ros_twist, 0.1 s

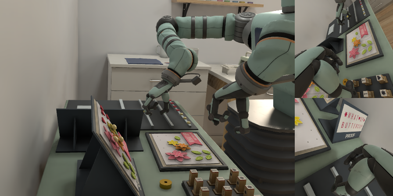R 467 -11 841, 3 1 -100, 93 36 3, 18, tips 14 18 91, 14 61 92, 5 37 62. L 398 360 935, 0 0 -100, -47 88 0, 25, tips 13 -13 91, 13 -65 92, 6 -36 63. Base. Camera 658 920 1152, -17 -95 -26, -99 16 5

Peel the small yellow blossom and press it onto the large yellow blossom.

right_twist: {linear: {x: 0.023, y: -0.230, z: 0.001}, angular: {x: 0.00, y: 0.02, z: -0.20}}
right_gripper: {position: 0.018}
right_thumb: {thumb_x: 0.000, thumb_y: 0.000, thumb_z: 0.000}
right_index: {index_x: 0.000, index_y: 0.000, index_z: 0.000}
right_middle: {middle_x: 0.000, middle_y: 0.000, middle_z: 0.000}
left_twist: {linear: {x: 0.000, y: 0.000, z: 0.000}, angular: {x: 0.00, y: 0.00, z: 0.00}}
left_gripper: {position: 0.026}
left_thumb: {thumb_x: 0.000, thumb_y: 0.000, thumb_z: 0.000}
left_index: {index_x: 0.000, index_y: 0.000, index_z: 0.000}
left_middle: {middle_x: 0.000, middle_y: 0.000, middle_z: 0.000}
cmd_vel: {linear: {x: 0.000, y: 0.000}, angular: {z: 0.00}}
